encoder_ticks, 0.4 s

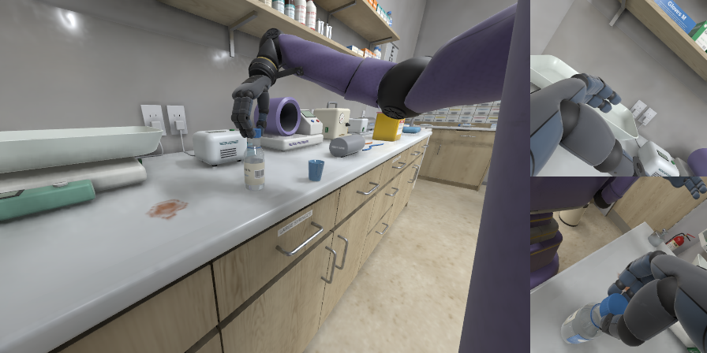R joints 82 46 -48 73 106 -104 -69, 543 -313 136, -1 1 -100, -18 98 1, 22, tips 18 21 105, 26 59 107, 7 59 107. L joints 33 -10 -25 144 0 -82 83, 472 31 269, 45 -88 -13, -89 -44 -8, 83, tips 17 11 104, 26 -92 107, 7 -92 107. Torso joints 263. Camera 237 -64 171, 69 -64 -34, -68 -74 0
2976,2571,1505,2880,3259,864,1259,22,18,21,105,26,59,107,7,59,107,2420,1937,1767,3683,2044,1118,2992,83,17,11,104,26,-92,107,7,-92,107,263

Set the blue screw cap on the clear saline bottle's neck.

2969,2572,1506,2881,3257,868,1254,7,19,58,88,26,32,93,7,44,101,2419,1937,1767,3683,2044,1118,2992,83,17,11,104,26,-92,107,7,-92,107,263
